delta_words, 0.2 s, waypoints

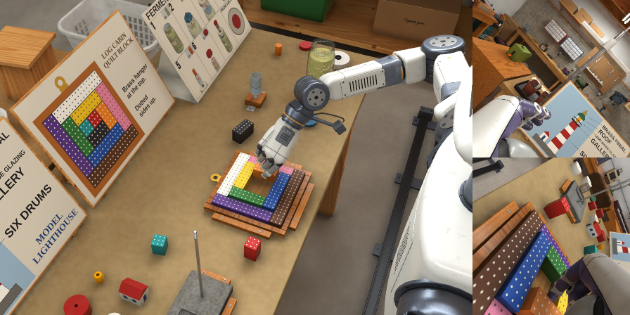R 74 990 872, -36 92 15, -39 0 -92, 13, tips 15 27 124, 16 66 125, 7 45 63, -10 43 56, -22 42 51. L -179 786 236, -30 6 95, 95 3 30, 96, tips 15 12 123, 21 -106 124, 4 -106 125, -13 -107 122, -28 -104 102. Base. Camera 1043, 0 74 68, 100 0 0

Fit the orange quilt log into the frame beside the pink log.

R down 8 away 1 tipaway 0 close 13t501515496i502486496m500500500r500500500l500500500 L right 0
